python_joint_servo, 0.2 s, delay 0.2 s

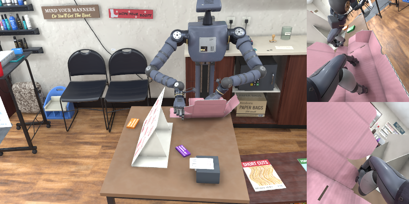R joints 40 39 -59 96 8 -53 60, 634 -187 825, 31 1 -95, 95 4 31, 0, tips 21 45 80, 17 48 125, 6 43 75, -10 40 67, -22 38 60. L joints 50 25 -65 90 66 -59 -21, 517 -3 817, 1 0 -100, -29 96 0, 79, tips 15 0 125, 23 -96 126, 6 -92 125, -10 -41 65, -21 -39 59. Torso joints 689. Base. Camera 2164 -158 1828, -86 -12 -49, -10 99 -6
right.servo_j([0.706, 0.686, -1.025, 1.672, 0.145, -0.930, 1.044])
right.gripper.move(0.000)
right.move_thumb(0.021, 0.045, 0.080)
right.move_index(0.017, 0.048, 0.125)
right.move_middle(0.006, 0.043, 0.075)
right.move_ring(-0.010, 0.040, 0.067)
right.move_little(-0.022, 0.038, 0.060)
left.servo_j([0.872, 0.434, -1.134, 1.566, 1.155, -1.029, -0.365])
left.gripper.move(0.079)
left.move_thumb(0.015, 0.000, 0.125)
left.move_index(0.023, -0.096, 0.126)
left.move_middle(0.006, -0.092, 0.125)
left.move_ring(-0.010, -0.041, 0.065)
left.move_little(-0.021, -0.039, 0.059)
torso.move(0.689)
base.move(0.000, 0.000, 0.000)

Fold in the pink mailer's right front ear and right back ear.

right.servo_j([0.648, 0.728, -1.017, 1.909, 0.086, -1.104, 1.101])
right.move_index(0.017, 0.048, 0.124)
left.servo_j([0.854, 0.437, -1.139, 1.541, 1.167, -1.012, -0.397])
left.gripper.move(0.083)
left.move_thumb(0.015, 0.002, 0.125)
left.move_middle(0.007, -0.096, 0.126)
left.move_ring(-0.010, -0.041, 0.064)
left.move_little(-0.021, -0.040, 0.058)
